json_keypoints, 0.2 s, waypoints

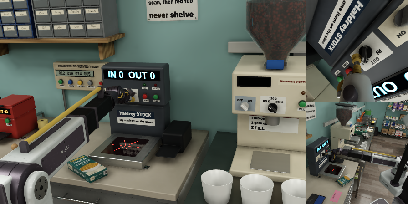R 626 647 1135, 64 64 -43, -40 75 53, 40. Camera 81 -844 1646, 38 87 -32, 91 -42 -6
{"arm": {"points": [549.8, 569.8, 1186.4, 638.3, 624.3, 1119.3, 614.6, 669.2, 1151.3]}}

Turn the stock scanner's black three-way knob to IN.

{"arm": {"points": [549.5, 571.0, 1195.8, 638.1, 625.6, 1128.9, 614.3, 670.4, 1161.0]}}
